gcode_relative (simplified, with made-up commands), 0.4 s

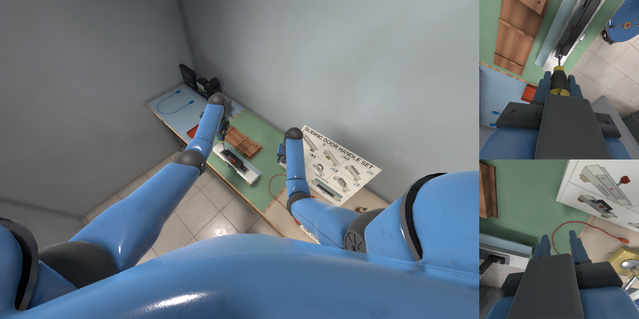R 540 -300 894, 0 0 -100, -33 -94 0, 40. L 671 33 996, 0 0 -100, -86 51 0, 33. Base. Camera 97 -7 1684, 51 -5 -86, -10 -100 0

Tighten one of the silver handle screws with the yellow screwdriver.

T2 G91 G1 X0.8 Y-0.5 Z6.9 A0.1 B0.1 C-5.6 S22.7
